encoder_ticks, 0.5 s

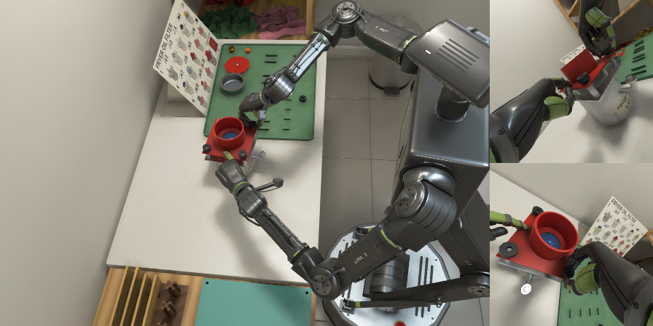R joints 89 36 -104 99 50 -68 85, 559 -146 925, -1 0 -100, 99 -16 -1, 23, tips 15 27 124, 24 65 126, 7 65 125, -10 40 66, -22 39 60. L joints 32 23 -41 85 59 -26 -23, 591 29 875, 41 -40 -82, -59 56 -58, 0, tips 33 -78 95, 28 -110 121, 5 -40 64, -10 -38 58, -22 -37 55. Torso joints 446. Base. Camera 199 757 2087, 24 -52 -82, -95 -29 -9
3065,2453,862,3169,2612,1274,3010,23,15,27,124,24,65,126,7,65,125,-10,40,66,-22,39,60,2407,2313,1587,3012,2719,1757,1788,0,33,-78,95,28,-110,121,5,-40,64,-10,-38,58,-22,-37,55,446,0,0,2048

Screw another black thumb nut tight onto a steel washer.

3016,2250,929,2934,2713,887,3483,4,18,51,117,22,54,122,6,54,121,-10,41,61,-20,39,55,2408,2312,1584,3005,2717,1753,1786,0,33,-78,95,28,-102,124,5,-40,64,-10,-38,58,-22,-38,55,448,0,0,2048
